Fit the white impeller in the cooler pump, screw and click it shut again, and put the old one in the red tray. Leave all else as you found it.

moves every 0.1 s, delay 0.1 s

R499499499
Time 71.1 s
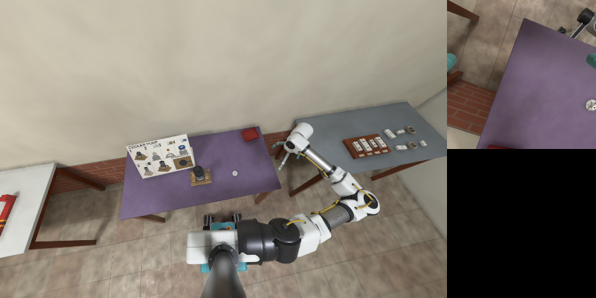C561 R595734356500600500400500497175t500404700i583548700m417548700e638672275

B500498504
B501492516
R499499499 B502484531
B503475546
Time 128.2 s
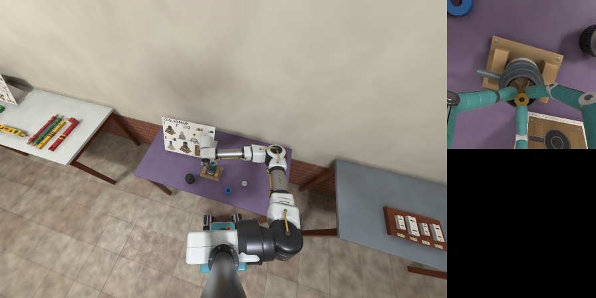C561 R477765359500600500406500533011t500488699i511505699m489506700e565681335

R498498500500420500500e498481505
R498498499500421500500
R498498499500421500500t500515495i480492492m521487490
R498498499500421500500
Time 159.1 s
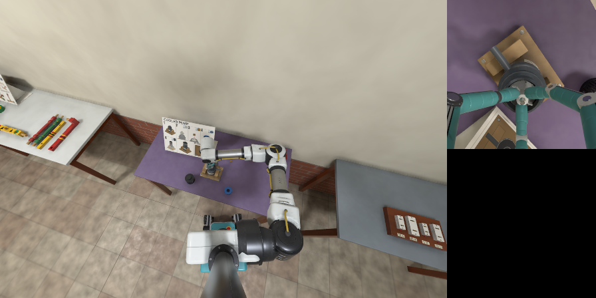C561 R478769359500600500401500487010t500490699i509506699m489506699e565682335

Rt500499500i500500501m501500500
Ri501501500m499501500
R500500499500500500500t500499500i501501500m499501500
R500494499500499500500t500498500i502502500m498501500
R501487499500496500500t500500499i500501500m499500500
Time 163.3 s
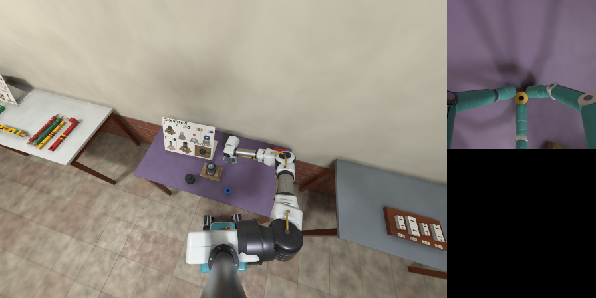C561 R515802382500600499471499404013t500486699i511506700m489506699e579690328

R499498499
R499493499501497500500
R499487499501494500500i490495496m509496497
R499475499500487500500t500506498
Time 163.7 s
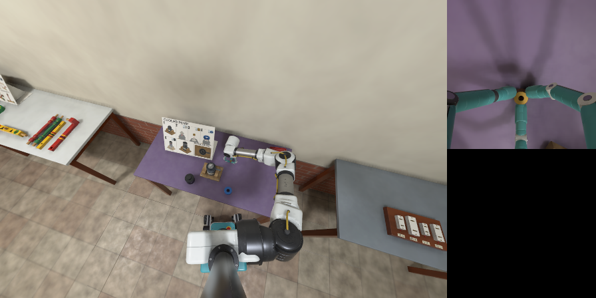C561 R515801382500600500472500404013t500486699i511506700m489506699e580689328

R498465498500481500500m510495496
R494452496500475500500i490494496
R490442494500471500500t500507498i489494496e511465506
R484436489500468499500
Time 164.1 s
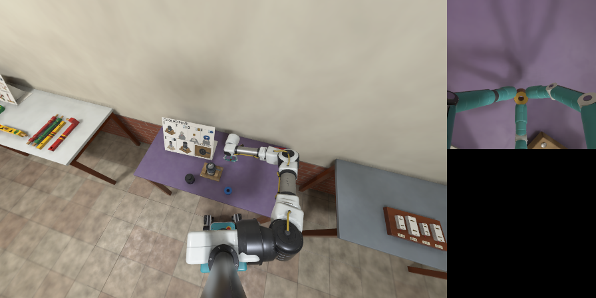C561 R515791381499600500491500400013t500486699i511506700m489506699e583682329

R477434485500465499500m511495496
R468438479499462499500i489493495
R461443476499461500500i488493495
R453451472499460500500
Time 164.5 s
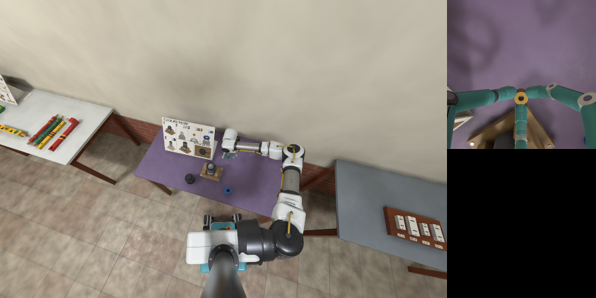C561 R508772377500600500527500404013t500486699i511506699m489506699e582671332

R449459469500460500500t500508497
R447469467500460500500m512495495e472481511
R447478467500460500500i487493495e467486511
R452487470500461500500
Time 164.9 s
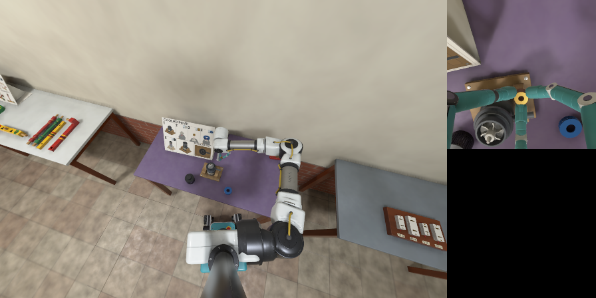C561 R493760368500600500564500423013t500487698i511506699m489506699e574665335

R457495473499463500500
R465501478500465500500
R472506483500468500500
R481509488500472500500
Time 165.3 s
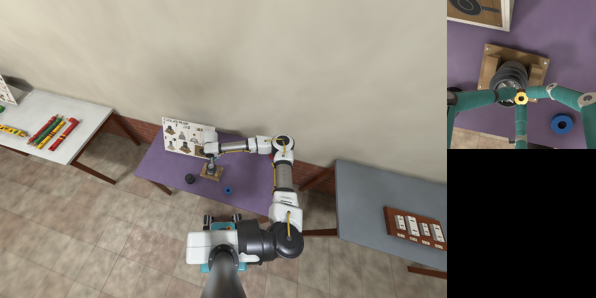C561 R480758361500600500589500454013t500487698i510506699m489506699e566665337

R489509493500476500500
R495507496500484500500
hold
hold
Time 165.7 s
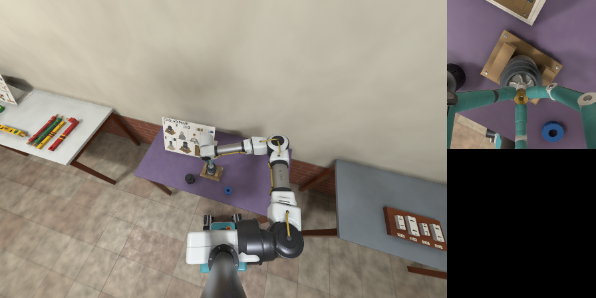C561 R477761359500600500597500476013t500487698i510506699m489506699e564666338

hold
R499499499
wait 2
R499500499
R499501499
R499503499
